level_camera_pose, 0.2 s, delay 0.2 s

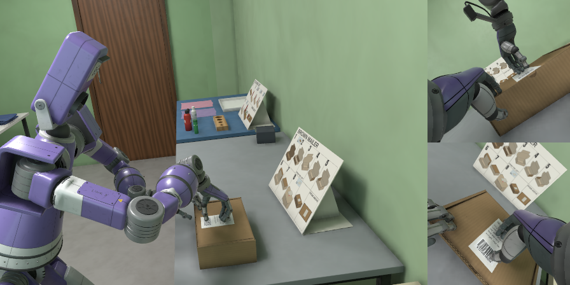R -61 676 1171, -16 99 -6, 93 17 34, 39, tips 15 20 124, 21 74 125, 4 74 125, -12 74 122. L -140 704 1269, 67 74 0, -74 67 0, 41, tips 14 -19 125, 21 -74 126, 4 -75 126, -13 -75 122. Base. Camera 779, -3 33 95, 100 9 0
R485669543484599494593517534039t500500500i500500500m500500500r500500500 L465676567567574500426567500041t500500500i500500500m500500500r500500500 B500500500

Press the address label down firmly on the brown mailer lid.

R486670543483598494593518534040t500501500i500502500 L465676567567574500426567500039m500504499r500501500
